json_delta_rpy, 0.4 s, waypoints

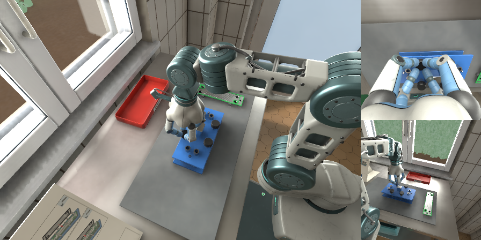R 529 66 1027, 1 0 -100, -69 -73 -1, 18, tips 0 -19 157, 19 0 157, 0 18 157, -19 0 157. Base. Camera 380 379 1570, 27 -52 -81, -89 -45 -2

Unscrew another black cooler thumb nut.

{"arm": {"position": {"x": -0.1, "y": 0.2, "z": -7.0}, "rotation": {"roll": 0.1, "pitch": 0.5, "yaw": 56.2}, "grip": 0.12, "thumb": {"thumb_x": 0.0, "thumb_y": -0.3, "thumb_z": -0.2}, "index": {"index_x": 0.5, "index_y": 0.0, "index_z": 0.4}, "middle": {"middle_x": 0.0, "middle_y": 0.3, "middle_z": 0.3}, "ring": {"ring_x": -0.4, "ring_y": 0.0, "ring_z": 0.4}}, "base": {"forward": 0.1, "left": 0.0, "turn_left": 0.0}}
